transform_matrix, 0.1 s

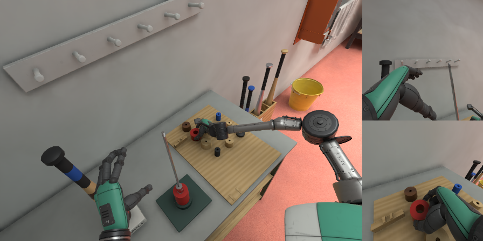R 746 -202 42, 39 38 -84, 68 -73 -2, 32, tips 15 14 124, 16 78 125, 6 44 67, -10 40 59, -21 39 53. L 541 162 412, 55 -71 -44, -66 -5 -75, 96, tips 15 12 123, 21 -106 124, 4 -106 125, -13 -107 122, -28 -104 102. Base. Camera 265 175 839, 57 -35 -75, -63 -77 -11
right matrix: 0.621 0.679 0.392 0.746 0.560 -0.734 0.384 -0.202 0.549 -0.019 -0.836 0.042; gripper: 0.032; thumb: 0.015 0.014 0.124; index: 0.016 0.078 0.125; middle: 0.006 0.044 0.067; ring: -0.010 0.040 0.059; little: -0.021 0.039 0.053
left matrix: -0.513 -0.662 0.547 0.541 -0.699 -0.048 -0.714 0.162 0.499 -0.748 -0.438 0.412; gripper: 0.096; thumb: 0.015 0.012 0.123; index: 0.021 -0.106 0.124; middle: 0.004 -0.106 0.125; ring: -0.013 -0.107 0.122; little: -0.028 -0.104 0.102
base: 0.000 0.000 0.000

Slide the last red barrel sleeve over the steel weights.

right matrix: 0.621 0.679 0.392 0.746 0.560 -0.734 0.384 -0.202 0.549 -0.019 -0.836 0.050; gripper: 0.018; thumb: 0.016 0.031 0.121; index: 0.017 0.060 0.122; middle: 0.006 0.044 0.065; ring: -0.010 0.041 0.057; little: -0.021 0.040 0.052
left matrix: -0.513 -0.662 0.547 0.541 -0.699 -0.048 -0.714 0.161 0.499 -0.748 -0.437 0.412
